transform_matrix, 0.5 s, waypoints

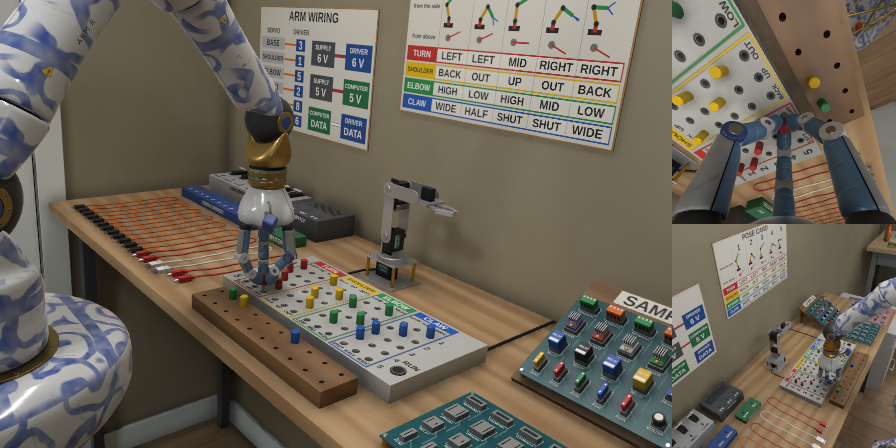R 487 102 31, 0 0 -100, -50 86 0, 7, tips 0 -10 146, 9 5 146, -11 6 146. Base. Camera -33 -687 415, 62 73 -29, 78 -63 7
matrix: -0.864 -0.504 0.001 0.487 -0.504 0.864 -0.001 0.102 0.000 -0.001 -1.000 0.031; gripper: 0.007; thumb: 0.000 -0.010 0.146; index: 0.009 0.005 0.146; middle: -0.011 0.006 0.146
base: 0.000 0.000 0.000

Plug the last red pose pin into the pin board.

matrix: -0.864 -0.504 0.002 0.488 -0.504 0.864 -0.001 0.102 -0.001 -0.001 -1.000 0.018; gripper: 0.000; thumb: 0.000 0.001 0.140; index: -0.008 -0.002 0.136; middle: 0.005 -0.002 0.136
